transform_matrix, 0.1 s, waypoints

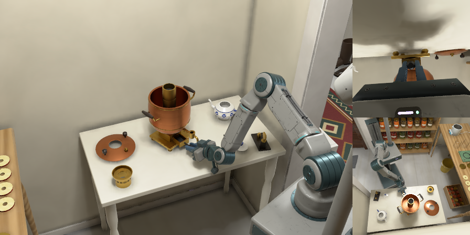R 674 21 49, 92 -1 -39, 1 100 -1, 18. Base. Camera -346 1021 1356, 58 -52 -62, -67 -74 0
matrix: -0.387 0.007 0.922 0.674 -0.002 1.000 -0.009 0.021 -0.922 -0.006 -0.387 0.049; gripper: 0.018
base: 0.000 0.000 0.000

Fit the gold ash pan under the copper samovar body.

matrix: -0.389 -0.002 0.921 0.675 -0.001 1.000 0.001 0.023 -0.921 0.000 -0.389 0.050; gripper: 0.010
